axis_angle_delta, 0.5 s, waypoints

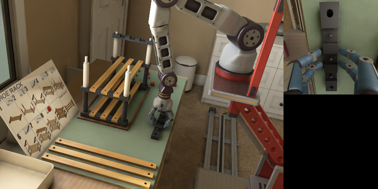R 460 143 34, -1 -1 -100, 100 0 -1, 43, tips 19 -30 146, 18 29 146, -18 29 147, -18 -29 147. Base. Camera 331 1356 855, 17 -86 -49, -96 -25 11

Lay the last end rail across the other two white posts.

position: 0.0 0.0 -0.6; rotation: 0.50 -0.87 0.00 0.1; gripper: 1.6; thumb: 0.0 1.9 -0.5; index: 0.0 -2.5 -0.7; middle: 0.0 -2.7 -0.8; ring: 0.0 2.6 -0.8
base: 0.0 0.0 0.0
